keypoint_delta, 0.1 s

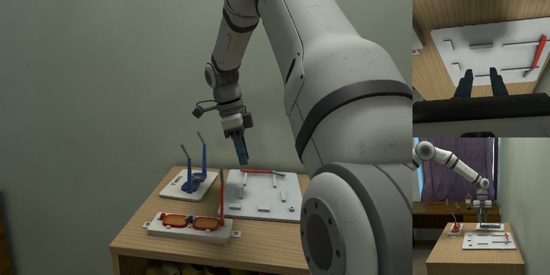R 96 294 841, 26 96 -5, 18 1 98, 30. Base. Camera 1310, 0 27 96, 100 0 0

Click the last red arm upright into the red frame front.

R569507545436508513435507513 B500500500
